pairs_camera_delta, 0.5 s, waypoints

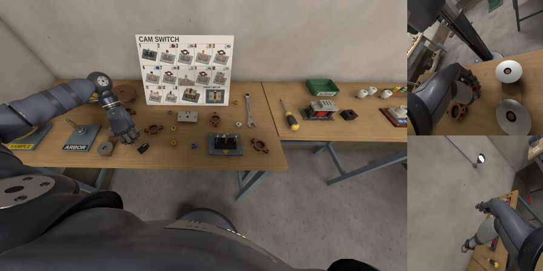R 504 -63 123, -20 -79 58, 98 -17 11, 96, tips 15 -12 123, 21 106 124, 4 106 125, -13 107 122, -28 104 102. L -314 13 595, 0 56 83, -48 -73 49, 12, tips 15 -34 124, 21 -61 125, 4 -63 125, -13 -57 121, -28 -59 109. Head 14 56. Camera 1394, 0 -56 -83

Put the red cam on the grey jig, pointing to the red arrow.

R: rotation rx=+0.0 ry=+0.0 rz=+0.0 | L: position x=+74 y=-40 z=-63 rotation rx=+0.1 ry=-17.6 rz=-26.2 grip=-12 thumb thumb_x=+1 thumb_y=-12 thumb_z=-4 index index_x=+0 index_y=+6 index_z=-2 middle middle_x=+1 middle_y=+5 middle_z=-2 ring ring_x=+0 ring_y=+0 ring_z=+0 little little_x=+0 little_y=+1 little_z=+0 | head pan=-0.1 tilt=+0.0
